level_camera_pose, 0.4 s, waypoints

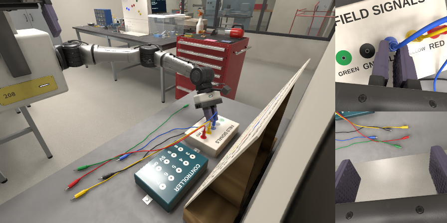R -272 52 356, 31 91 -28, -67 0 -74, 94. L 174 399 552, 23 82 -52, -92 0 -40, 10. Camera 481, 0 55 83, 100 0 0
R432513339531591472433500426094 L544600388523582448408500460010

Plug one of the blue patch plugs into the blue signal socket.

L543602388522583449408500460000
